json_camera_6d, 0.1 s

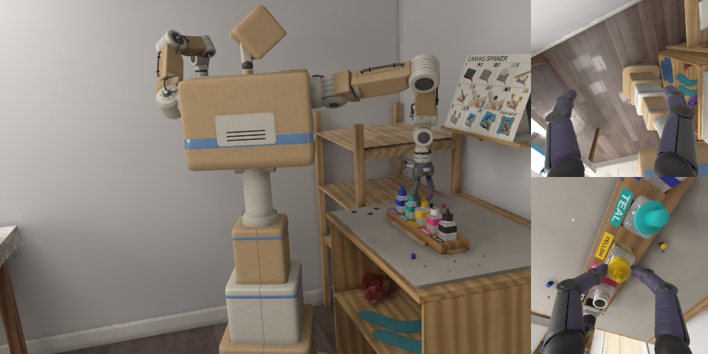R 559 86 1729, 8 97 25, 80 -21 56, 28, tips 0 -23 146, 0 22 146. L -263 -284 2143, 8 97 24, 99 -4 -15, 126, tips 0 75 146, 0 -74 147. Base. Camera 679, -8 -97 -24
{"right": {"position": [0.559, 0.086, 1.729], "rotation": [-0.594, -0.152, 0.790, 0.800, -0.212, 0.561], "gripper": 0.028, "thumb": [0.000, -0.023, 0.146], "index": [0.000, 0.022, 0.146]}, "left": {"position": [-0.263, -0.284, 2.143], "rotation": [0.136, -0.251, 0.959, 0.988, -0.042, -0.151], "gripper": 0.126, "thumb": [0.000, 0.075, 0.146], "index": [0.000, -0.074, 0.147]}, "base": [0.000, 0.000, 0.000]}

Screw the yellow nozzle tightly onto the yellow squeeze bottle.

{"right": {"position": [0.560, 0.086, 1.729], "rotation": [-0.224, -0.221, 0.949, 0.971, -0.132, 0.198], "gripper": 0.013, "thumb": [0.000, -0.012, 0.142], "index": [0.000, 0.007, 0.141]}, "left": {"position": [-0.263, -0.284, 2.142], "rotation": [0.135, -0.251, 0.959, 0.988, -0.042, -0.151], "gripper": 0.126, "thumb": [0.000, 0.075, 0.146], "index": [0.000, -0.074, 0.147]}, "base": [0.000, 0.000, 0.000]}
